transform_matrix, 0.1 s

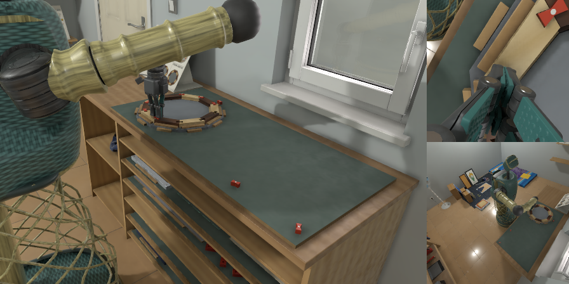R 512 91 66, 0 0 -100, 91 41 0, 0. Base. Camera -25 -1106 625, 50 73 -46, 84 -54 5
matrix: -0.407 0.913 -0.002 0.512 0.913 0.407 0.000 0.091 0.001 -0.002 -1.000 0.066; gripper: 0.000
base: 0.000 0.000 0.000

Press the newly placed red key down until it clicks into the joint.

matrix: -0.408 0.913 -0.002 0.512 0.913 0.408 -0.001 0.091 0.000 -0.003 -1.000 0.066
